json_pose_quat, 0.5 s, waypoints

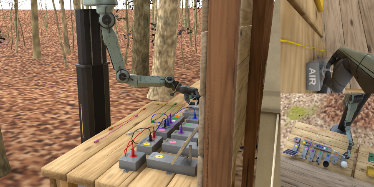R 592 367 59, 69 -26 -68, 52 83 20, 1, tips 19 41 128, 24 68 133, 8 54 76, -13 51 68. Base. Camera 1783 -1374 625, -69 69 -23, 71 71 -2
{"arm": {"position": [0.592, 0.367, 0.059], "rotation": [0.400, 0.289, 0.869, -0.017], "gripper": 0.001, "thumb": [0.019, 0.041, 0.128], "index": [0.024, 0.068, 0.133], "middle": [0.008, 0.054, 0.076], "ring": [-0.013, 0.051, 0.068]}, "base": [0.000, 0.000, 0.000]}

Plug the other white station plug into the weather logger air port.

{"arm": {"position": [0.542, 0.394, 0.099], "rotation": [0.317, 0.307, 0.897, 0.000], "gripper": 0.019, "thumb": [0.022, 0.028, 0.128], "index": [0.023, 0.082, 0.131], "middle": [0.008, 0.052, 0.085], "ring": [-0.013, 0.048, 0.076]}}
